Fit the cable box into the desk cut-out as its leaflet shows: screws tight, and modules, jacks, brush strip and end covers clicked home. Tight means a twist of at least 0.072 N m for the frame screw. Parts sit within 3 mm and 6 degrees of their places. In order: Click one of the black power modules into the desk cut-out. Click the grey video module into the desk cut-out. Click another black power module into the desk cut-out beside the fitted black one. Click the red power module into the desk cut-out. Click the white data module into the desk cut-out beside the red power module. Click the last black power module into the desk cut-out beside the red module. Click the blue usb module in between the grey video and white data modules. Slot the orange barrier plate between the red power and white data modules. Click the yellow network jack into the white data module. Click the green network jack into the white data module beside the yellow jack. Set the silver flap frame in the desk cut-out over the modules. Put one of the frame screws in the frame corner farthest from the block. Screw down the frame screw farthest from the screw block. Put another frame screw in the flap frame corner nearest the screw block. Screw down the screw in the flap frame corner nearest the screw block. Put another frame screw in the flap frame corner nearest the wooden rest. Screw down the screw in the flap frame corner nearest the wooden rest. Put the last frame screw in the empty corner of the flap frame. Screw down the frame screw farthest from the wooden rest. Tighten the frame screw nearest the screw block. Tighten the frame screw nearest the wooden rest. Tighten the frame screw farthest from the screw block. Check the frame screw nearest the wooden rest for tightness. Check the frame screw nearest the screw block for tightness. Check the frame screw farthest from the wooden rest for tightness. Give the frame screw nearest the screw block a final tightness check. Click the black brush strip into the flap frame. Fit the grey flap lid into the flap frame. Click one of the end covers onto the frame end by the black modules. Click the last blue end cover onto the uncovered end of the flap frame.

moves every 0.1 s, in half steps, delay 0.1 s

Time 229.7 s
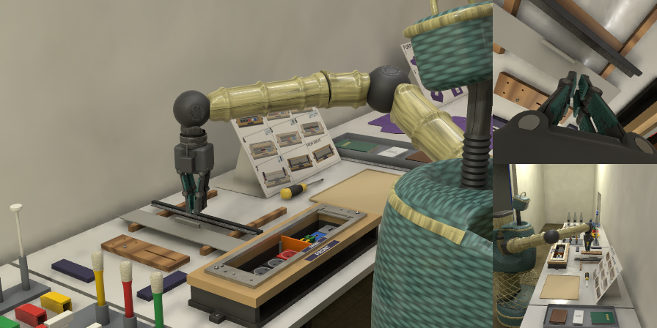C518 R468654648499600501595501470007e582594676

R603496520499428498500
R603492520498428497500
R603490520498428497500
R600488520499430498500
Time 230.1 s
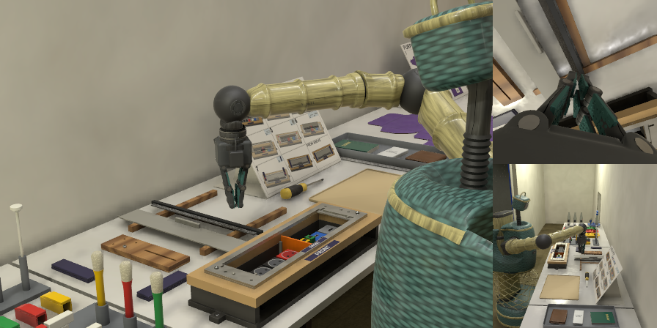C518 R493652653499600500595501530007e609598686

R602486519499430498500
R601482517499430498500
R601480514499428498500
R600480508499428498500
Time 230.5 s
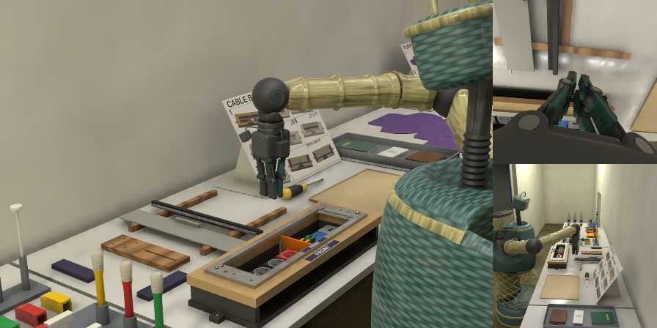C518 R515648657499600500566500575007e632602689

R595480492499430498500
R586482479499436498500e573520499
R569490475501446497500
R552502477501458497500
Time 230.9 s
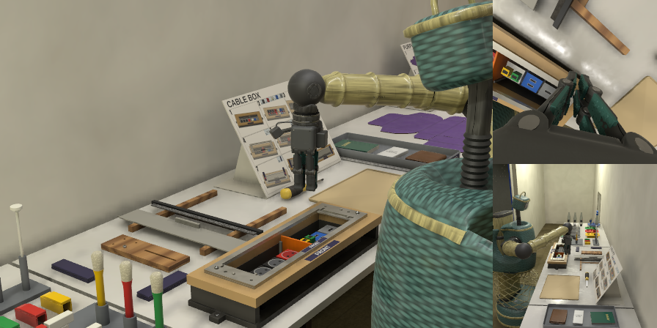C518 R534644654499600501524500597007e648606689

R534516483499472498500
R521526489499482498500
R510526494
R502520496
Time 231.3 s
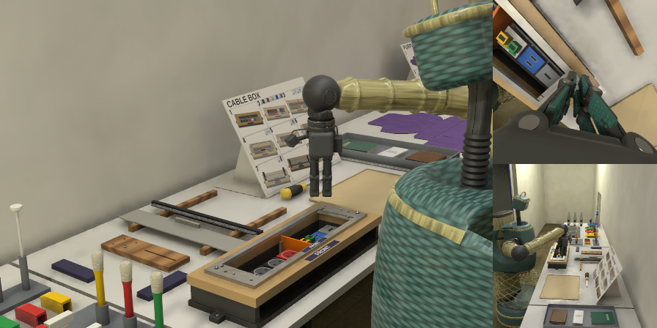C518 R540649652500600500509500600007e653609689

R499510498
R500504500
hold
hold
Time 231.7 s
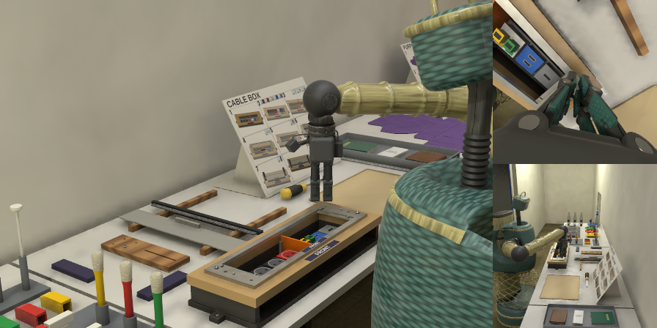C518 R540651652500600500510500600007e653610689

hold
hold
hold
R498502501
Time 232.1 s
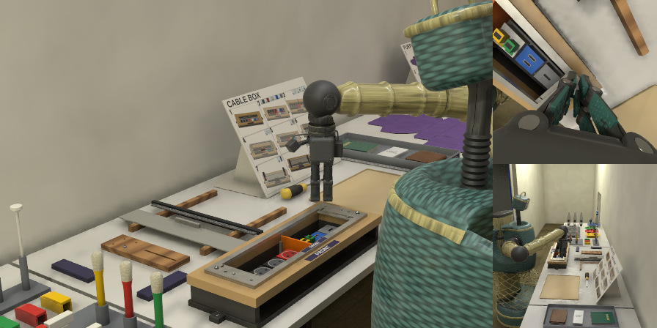C518 R540650652500600500510500600007e653610689

R499504503
R499506503
R498508501
R498508501
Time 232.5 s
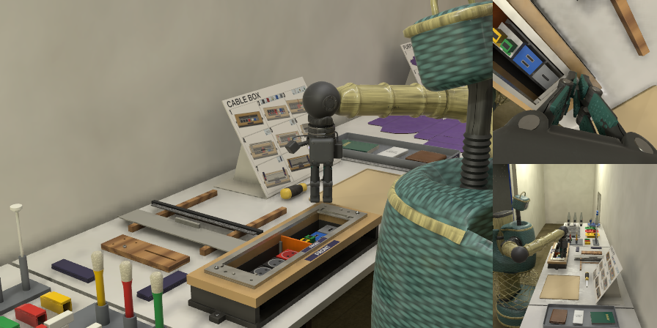C518 R540652652500600500510500600007e653610689

R500508500500498500500
R500506500
R499506498
R499508498
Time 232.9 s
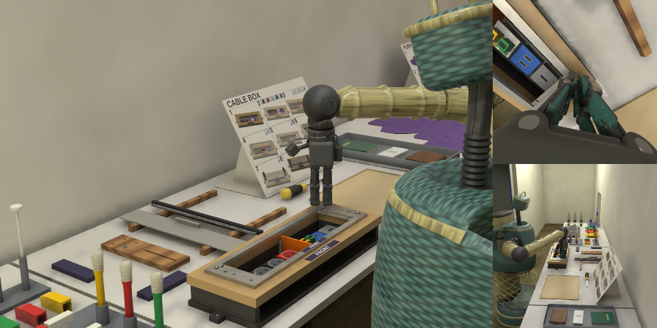C518 R540653652500600500509500600007e653611689

R500508500
R500506500
hold
hold
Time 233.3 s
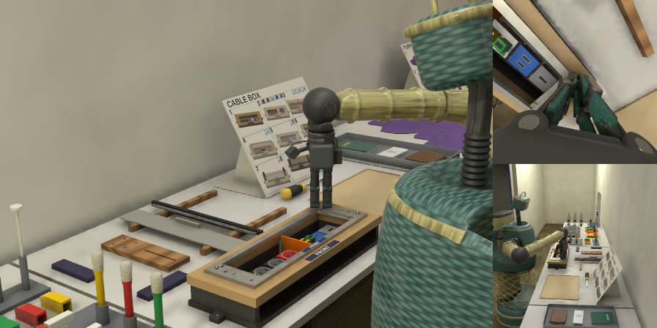C518 R540655652500600500509500600007e653612689

R502500503500546500500e506498498
R503500508500590500500
R504500507500604500500
R504500507502604499500e511486495
